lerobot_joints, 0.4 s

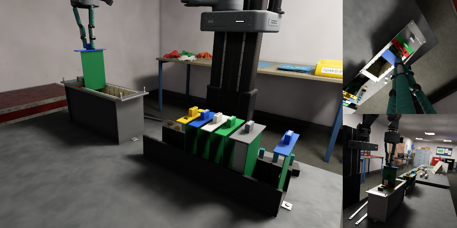R joints 51 -22 50 76 -18 64 -47, 549 -344 345, -1 0 -100, 1 -100 0, 19. Torso joints 971. Base. Camera 1069 476 408, -74 -57 -36, -62 79 2
{"j1.pos": 51.3, "j2.pos": -22.0, "j3.pos": 49.8, "j4.pos": 75.8, "j5.pos": -18.0, "j6.pos": 64.3, "j7.pos": -47.0, "grip.pos": 15, "t1.pos": 971.4, "forward.pos": 0.0, "left.pos": 0.0, "turn_left.pos": 0.0}

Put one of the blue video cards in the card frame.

{"j1.pos": 51.5, "j2.pos": -22.4, "j3.pos": 58.4, "j4.pos": 77.3, "j5.pos": -14.3, "j6.pos": 52.2, "j7.pos": -43.5, "grip.pos": 0, "t1.pos": 971.3, "forward.pos": 0.0, "left.pos": 0.0, "turn_left.pos": 0.0}
